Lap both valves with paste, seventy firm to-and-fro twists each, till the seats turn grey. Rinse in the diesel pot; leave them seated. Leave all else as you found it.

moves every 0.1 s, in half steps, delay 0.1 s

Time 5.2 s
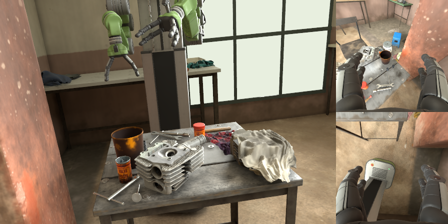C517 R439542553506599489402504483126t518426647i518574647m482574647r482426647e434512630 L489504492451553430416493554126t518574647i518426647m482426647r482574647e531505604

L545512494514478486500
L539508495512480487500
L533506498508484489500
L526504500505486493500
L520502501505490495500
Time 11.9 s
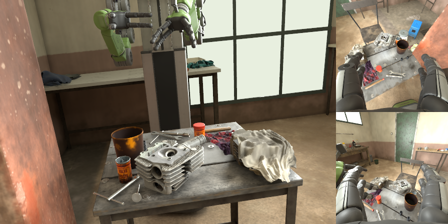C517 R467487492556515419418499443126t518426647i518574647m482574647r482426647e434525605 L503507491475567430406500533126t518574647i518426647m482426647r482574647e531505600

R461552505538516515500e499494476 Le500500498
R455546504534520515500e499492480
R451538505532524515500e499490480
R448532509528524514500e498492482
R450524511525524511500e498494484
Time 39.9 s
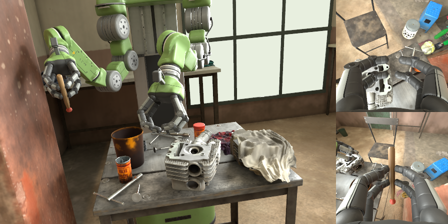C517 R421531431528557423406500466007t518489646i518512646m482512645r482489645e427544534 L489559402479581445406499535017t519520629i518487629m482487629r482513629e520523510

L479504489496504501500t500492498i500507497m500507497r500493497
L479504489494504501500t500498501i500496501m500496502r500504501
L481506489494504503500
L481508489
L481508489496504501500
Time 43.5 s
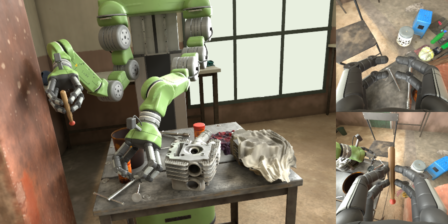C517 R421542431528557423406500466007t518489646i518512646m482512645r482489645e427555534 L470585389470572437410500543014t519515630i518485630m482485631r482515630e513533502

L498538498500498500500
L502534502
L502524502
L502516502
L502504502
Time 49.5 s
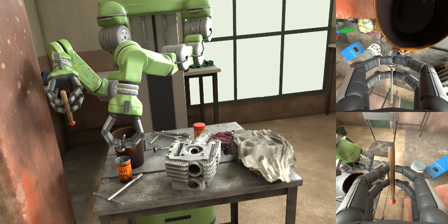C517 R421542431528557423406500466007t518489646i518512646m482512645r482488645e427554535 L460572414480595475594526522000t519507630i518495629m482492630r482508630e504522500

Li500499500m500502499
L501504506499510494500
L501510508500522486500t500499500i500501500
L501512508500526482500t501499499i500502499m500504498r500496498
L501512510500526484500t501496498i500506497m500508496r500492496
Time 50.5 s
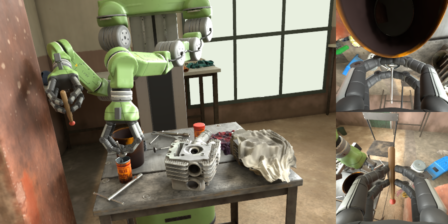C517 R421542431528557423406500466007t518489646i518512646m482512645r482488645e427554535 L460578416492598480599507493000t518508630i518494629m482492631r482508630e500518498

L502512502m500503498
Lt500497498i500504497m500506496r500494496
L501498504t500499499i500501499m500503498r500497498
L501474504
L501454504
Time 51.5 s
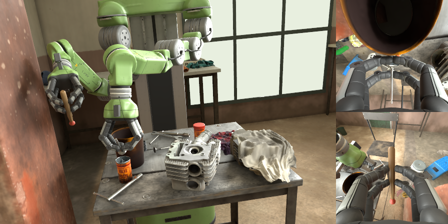C517 R421542431528557423406500466007t518489646i518512646m482512645r482488645e427554535 L460576416492598480599507493000t519508630i518494629m482492630r482508630e499516498

hold
L501506504
L502528502i500501500
L502536502
L502524502
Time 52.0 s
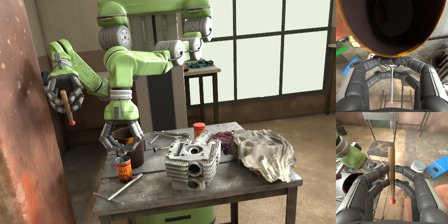C517 R421542431528557423406500466007t518489646i518512646m482512645r482488645e427554535 L460578416492598480600507493000t519508630i518494629m482492630r482508630e499517498

L502508502
L501504504
L503504505
hold
hold
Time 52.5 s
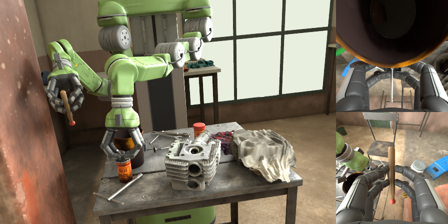C517 R421542431528557423406500466007t518489646i518512646m482512645r482488645e427554535 L460582416492598480599507493000t519507630i518494630m482492630r482508630e500519498

hold
hold
hold
L501498506
hold
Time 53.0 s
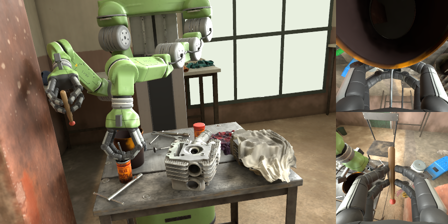C517 R421542431528557423406500466007t518489646i518512646m482512645r482488645e427554535 L460583416492598480600507493000t519507630i518494630m482494629r482507629e500519498

L503498505i500502499r500499500
Lm500501500r500499500
Lt500498499
hold
Lt500501500i500499500m500498500r500502500
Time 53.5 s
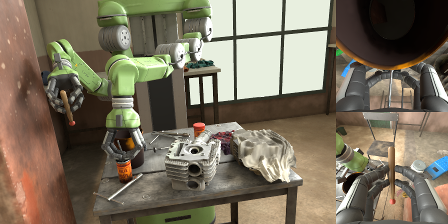C517 R421542431528557423406500466007t518489646i518512646m482512645r482488645e427554535 L461583416492598480599507493000t519507630i518494630m482494630r482506629e500520499

Lt500505501i500494501m500493501r500507501
Lt500508501i500491501m500490501r500510501
Li500491501
Lt500504500
Lt500502500
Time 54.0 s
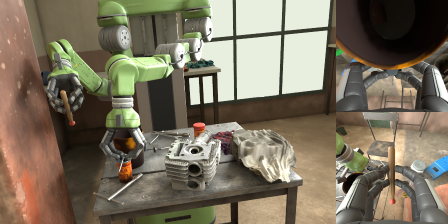C517 R421542431528557423406500466007t518489646i518512646m482512645r482488645e427554535 L460583416492598480599507493013t519515631i518486631m482485631r482515630e500520499

Li500499500
hold
L501492504
L503486506
L503482506
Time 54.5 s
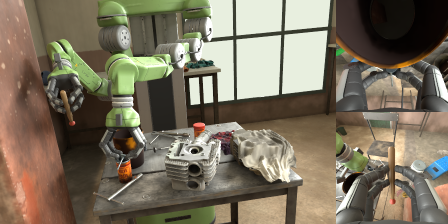C517 R421542431528557423406500466007t518489646i518512646m482512645r482488645e427554535 L460582416492598480599507492016t519516631i518484631m482484631r482516630e500520499

L503484506
L501490506r500499500
hold
hold
L502498502
hold
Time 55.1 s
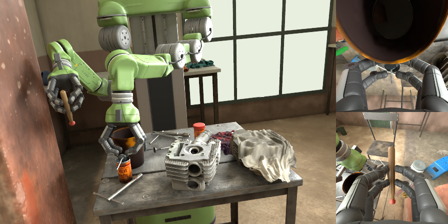C517 R421542431528557423406500466007t518489646i518512646m482512645r482488645e427554535 L461579417492598480599507493016t519516631i518484631m482484631r482516630e500520499

L502496502
L502484502
L501474504
L501478504
hold
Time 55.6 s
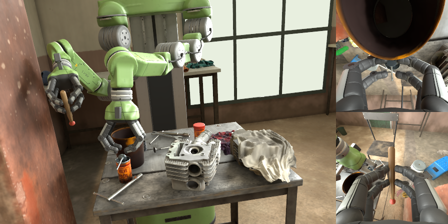C517 R421542431528557423406500466007t518489646i518512646m482512645r482488645e427554535 L460577417492598480599507492016t519516631i518484631m482484631r482516630e500519499

hold
L504498503
hold
R504498503 L506498503
R508498503 L510498503 B500498499
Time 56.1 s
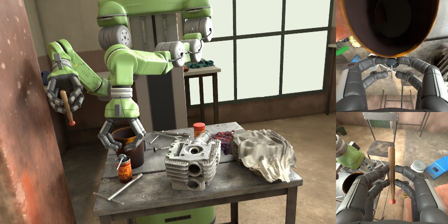C517 R421542431528557423406500466007t518489646i518512646m482512645r482488645e427554535 L461576417492598480599507493016t519516631i518484631m482484631r482516630e500518499

R514498502 L514498504 B500496498
R518498502 L516500504 B501494498
R520498503500498500500 L522498505500498500500 B501492497
R526498502 L527500506 B501491496
R530498502500498500500 L532498504500498500500 B500490496
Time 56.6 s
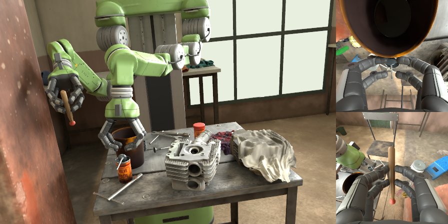C517 R421542431527558423406500466007t518489646i518512646m482512645r482488645e426555535 L461576417492598480599507492016t519516631i518484631m482484631r482516630e499521499

R534498503 L536498505 B500489495
R538498503500498500500 L537498507500498500500 B501488495
R540498503500496500500e508508499 L541498508e512506504 B501487494
R542498502 L544500506500498500500 B501485494
R542498502500498498500 L546500506500496500500 B501484494
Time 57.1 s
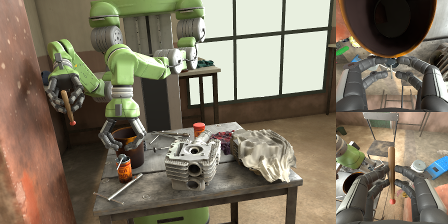C517 R422542431527558423406500466007t518489646i518512646m482512645r482488645e422556536 L461576417492598480599507492016t519516631i518484631m482484631r482516630e497525500

R544498504500496498500 L548498507 B501484494
R546498504 L548498507500498500500 B501484493
R548498503498496500500 L550498507500498500500 B501484493
R548498503 L550498507500498500500 B501484493
R546498502500498500500 L548500507500496500500 B501484493
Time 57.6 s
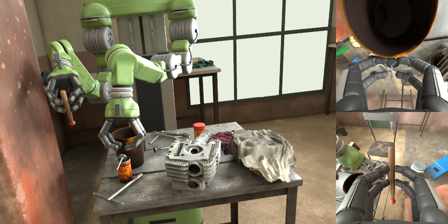C517 R421542431528557423406501466007t518489646i518512646m482512645r482488645e415556537 L461576417492598480599507492016t519516631i518484631m482484631r482516630e493529501

R546498502500496500500 L548498507 B501484493
R544498502 L546498506 B501485494
R542498504500498500500 L544500506502498500500 B501485494
R542496504 L542498506500496500500 B501486494
R538498503500498500500 L538498505 B501487494
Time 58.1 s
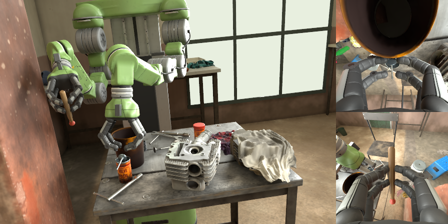C517 R421542431528557423406500467007t518489646i518512646m482512645r482488645e408557537 L461576417491598480599507492016t519516631i518484631m482484631r482516630e489533501

R534498503500496500500 L536500505500498500500 B501489495
R530498502 L532498504 B501490496
R526498502 L528500504 B501491496
R522498503 L524498503500498498500 B500492497
R518498502 L516498504 B500494498
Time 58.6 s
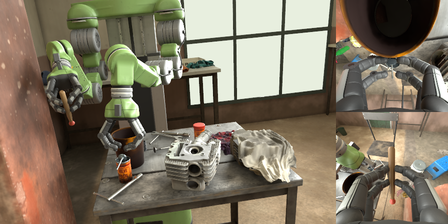C517 R421542431528558423406500466007t518489646i518512646m482512645r482488645e403557537 L460576417491597480599507492016t519516631i518484631m482484631r482516630e486535502

R514498502 L512498504 B500496498
R510498501 L510498503 B500497498
R506498503500498502500
R502498502
hold
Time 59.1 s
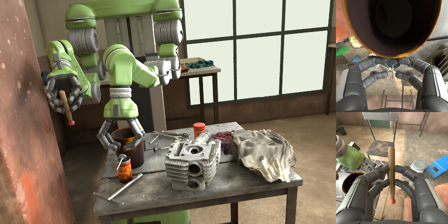C517 R420542431527558423406500466007t518489646i518512646m482512645r482488645e401557538 L460576417492598480599506492016t519516631i518484631m482484631r482516630e484535502

hold
hold
L500500482507498505500
L499502462513498510500
L498500453514498512500
L498502453514496512500
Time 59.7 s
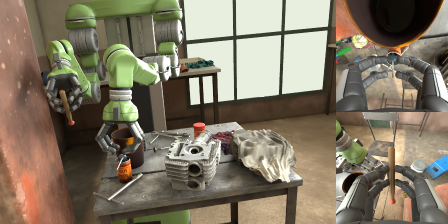C517 R420542431527558423406500466007t518489646i518512646m482512645r482488645e401557538 L460576412488598486599511493016t519516631i518484631m482484631r482516630e484530496

L498500455514496512500
L500498460513498512500
L502496474507498507500
hold
hold
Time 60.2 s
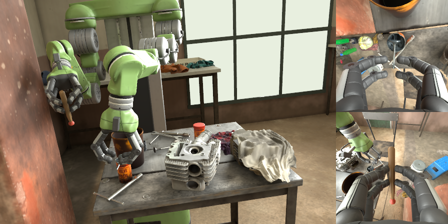C517 R421542431527558423406500466007t518489646i518512646m482512645r482488645e401557538 L459576402480598497598520498016t519516631i518484631m482484631r482516630e485513480

hold
hold
hold
L498498502
hold
hold
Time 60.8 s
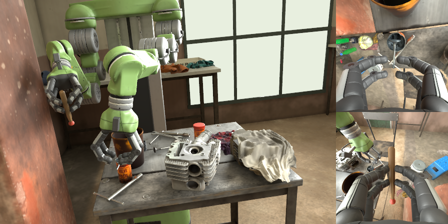C517 R421542431527558423406500466007t518489646i518512646m482512645r482488645e401557538 L459577402480598497598520498016t519516631i518484631m482484631r482516630e485513480

hold
L501504506500500502500
L503512506e504516501
Re501500496 L503514505e502522498
Re500496498 L503512505e502520498
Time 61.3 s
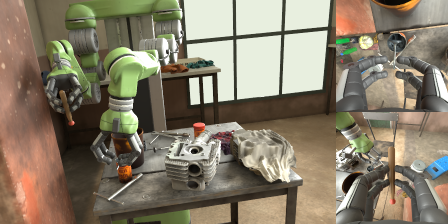C517 R420542431527558423406500466007t518489646i518512646m482512645r482488645e401557537 L459578402479598497598521498016t519516631i518484631m482484631r482516630e486514481

Re500496500 L501510504e500510498
L501510506e502504498
L501506504e500502498
L501506504e500502498
Le500500498
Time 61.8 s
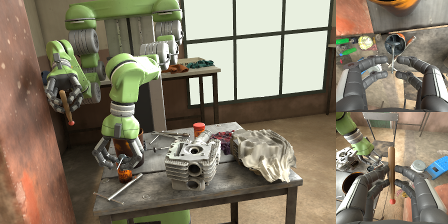C517 R421542431528558423406500466007t518489646i518512646m482512645r482488645e401556538 L459581402479598497598521498016t519516631i518484631m482484631r482516630e486517481

hold
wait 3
Lt500495500i500505500m500505500r500495500
hold
Lt500495500i500505500m500505500
Lt500496500i500505500m500505500r500495500
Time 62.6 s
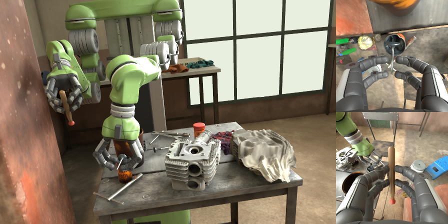C517 R421542431528558423406500466007t518489646i518512646m482512645r482488645e401556538 L459582402479598497598521498012t519514631i518486631m482485631r482514630e486518481

Ri500462474 Lt500497500i500505500m500505500r500495500
Lt500496500i500505500m500505500r500495500
Lt500496500i500505500m500505500r500495500
Lt500500499i500502499m500502499r500499499
L501500504t500499497i500505496m500505496r500495496
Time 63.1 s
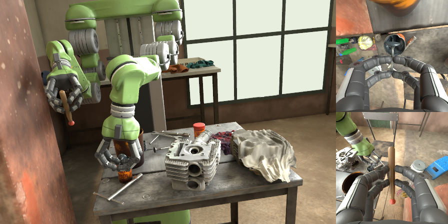C517 R421542431528558423406500466007t518489646i518512646m482512645r482488645e401556538 L459582402479598497598521498000t519508631i518492632m482492632r482508631e486518481

Lt500498497i500506495
Li500505497r500494496
Li500504498
hold
hold
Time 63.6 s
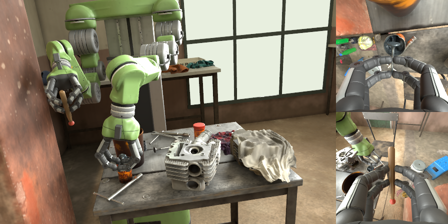C517 R421542431528558423406500466007t518489646i518512646m482512645r482488645e401556538 L459582403479598497598521498000t519508630i518493630m482492630r482508631e486518481

L499494504
L499486504
L500480502
L502476502
L501480504
hold
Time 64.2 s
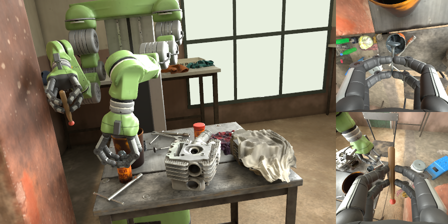C517 R421542431528558423406500466007t518489646i518512646m482512645r482488645e401556538 L459578402479598497598521498000t519508630i518493630m482492630r482508631e486516481

hold
hold
L502476502i500505497m500506496r500492494e501490496
L501458504t500496498i500508495m500509494r500489492e501482496
L501466504t500495498m500510494r500488492e501484496
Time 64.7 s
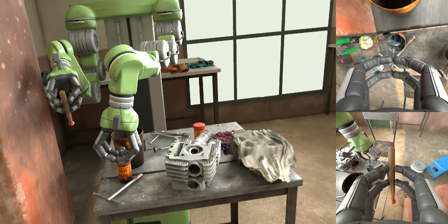C517 R421542431528558423406500466007t518489646i518512646m482512645r482488645e401556538 L459574402479598497598521498000t519508630i518493630m482492630r482508631e486515481

Li500509495e501492496
hold
hold
R498482484498508484500 L501482508504496501500
R497462465497514465500 L500466518508488503500e502486498
